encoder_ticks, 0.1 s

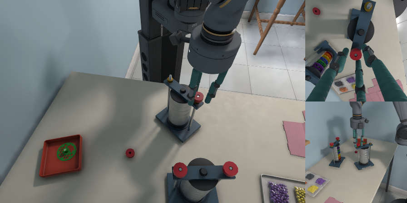R joints 35 -3 14 111 -18 65 -115, 453 -260 224, -1 -1 -100, -91 42 0, 41. Torso joints 797. Base. Camera 668 -539 657, -50 30 -81, 54 84 -2
2444,2019,2209,3308,1841,2786,740,41,797,0,0,2048

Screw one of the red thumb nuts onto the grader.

2491,1949,2206,3309,1842,2783,454,41,797,0,0,2048
